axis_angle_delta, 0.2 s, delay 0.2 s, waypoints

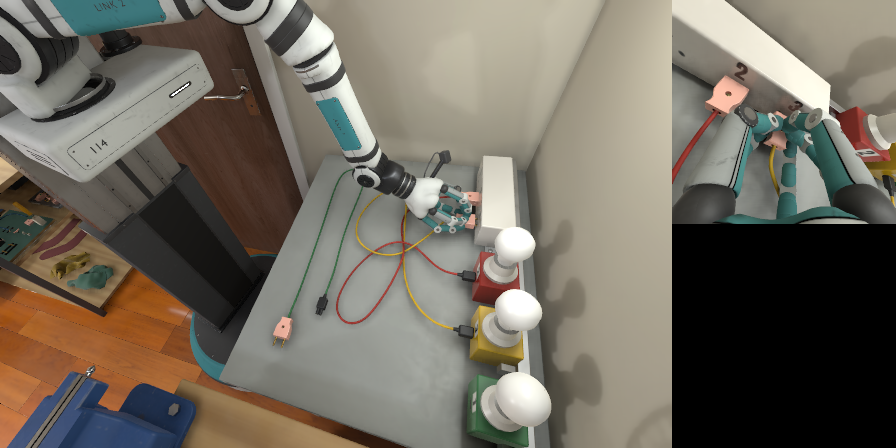R 713 311 48, 85 18 -49, 4 -96 -29, 15, tips 0 -13 142, 8 -4 141, 6 8 141, -6 22 145, -18 -14 145. Camera 743 -192 633, -40 48 -78, 86 48 -15

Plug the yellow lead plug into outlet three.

position: 0.5 0.3 0.8; rotation: -0.71 -0.71 -0.01 0.7; gripper: 3.3; thumb: 0.0 -1.1 0.4; index: 1.5 -0.4 0.5; middle: 0.9 1.2 0.5; ring: -0.6 -0.1 0.1; little: -0.4 0.6 0.1
